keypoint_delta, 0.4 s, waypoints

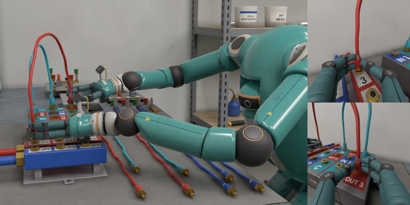R -266 271 1380, -79 15 -60, -61 -7 79, 7, tips 0 -14 143, 12 11 146, -12 11 146. L -293 285 1038, -99 11 10, 11 13 99, 8, tips 0 11 143, 12 -14 146, -12 -13 146. Base. Camera 395, 0 20 98, 100 0 0

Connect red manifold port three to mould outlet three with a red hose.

R496522498496507507505508495t500529483i500475487m500474487 L496526500500508492502510507t500473483i500527487m500525487 B500500500
